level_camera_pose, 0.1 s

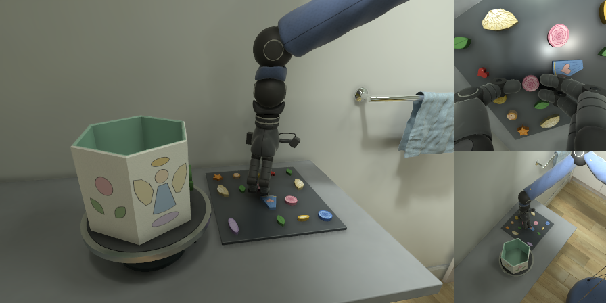R 105 391 629, 1 100 0, -30 0 -95, 32, tips 0 -28 159, 15 26 160, -15 26 161. Camera 408, 1 42 91, 100 -2 0
R526598407501600500470500405032t500500500i500500500m500500500

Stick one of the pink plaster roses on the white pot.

R526598407501600500470500405029t500504500i500498500m500497499
